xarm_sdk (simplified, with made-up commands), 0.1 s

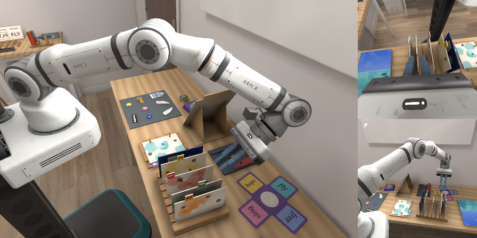R 321 -520 205, -69 33 -64, 41 91 3, 16. Base. Camera -20 -722 669, 53 58 -62, 73 -68 -2
arm.set_servo_cartesian([321.5, -520.2, 205.5, 177.6, -50.3, 157.4])
arm.set_gripper_position(120)
base.move(0.0, 0.0, 0.0)

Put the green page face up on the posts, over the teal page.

arm.set_servo_cartesian([321.6, -520.3, 202.3, 177.6, -50.2, 157.3])
base.move(0.1, 0.0, 0.0)
